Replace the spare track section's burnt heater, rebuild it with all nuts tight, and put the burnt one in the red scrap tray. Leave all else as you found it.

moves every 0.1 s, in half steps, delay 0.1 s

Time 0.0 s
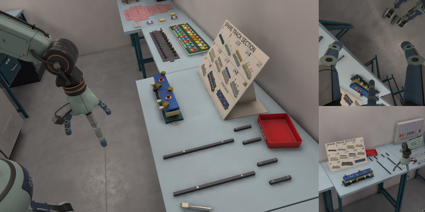C539 R431620377500600500442500582142t500418647i571541647m429541647e358512367

hold
R501494502
R503480501e500480500
R503472501e504468498
R503480501e506470499
R497502499
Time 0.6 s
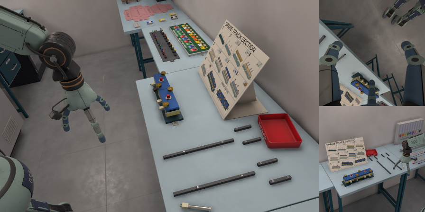C539 R431615377500600500442500582142t500418647i571541647m429541647e358507367

hold
hold
hold
hold
hold
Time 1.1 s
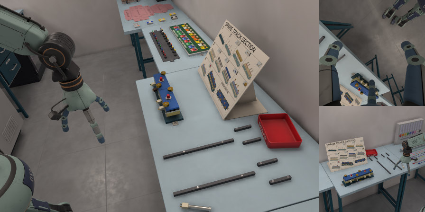C539 R431616377500600500442500582142t500418647i571541647m429541647e358507367

hold
hold
R500480500
R503460501
R500444500
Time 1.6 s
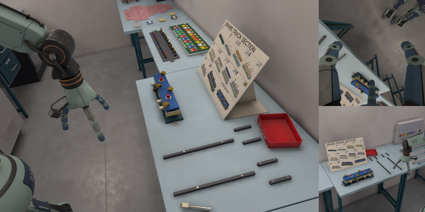C539 R431611377500600500442500582142t500418647i571541647m429541647e356506367

R500432500
R500428500
R500432500
R500448500
R500462500
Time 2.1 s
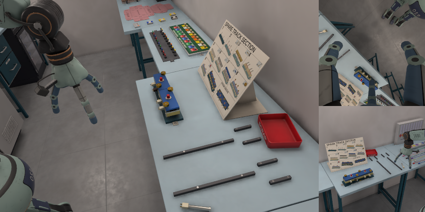C539 R431594377500600500442500582142t500418647i571541647m429541647e349504366

R500480500
hold
hold
hold
B502500499
B509499495
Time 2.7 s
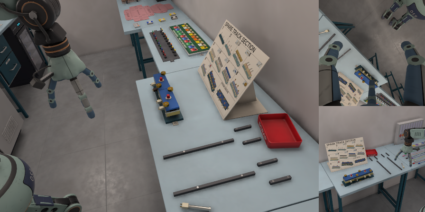C539 R431591377500600500442500582142t500418647i571541647m429541647e349504366

B519498489
B529497483
B538497478
B546496473
R503502501 B553494469
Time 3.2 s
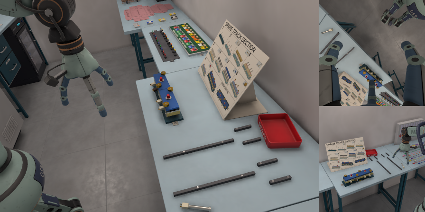C539 R444591378500600500447500585142t500418647i571541647m429541647e364504373

B559493465
B563493463
B565493461
B565493461
B566492461
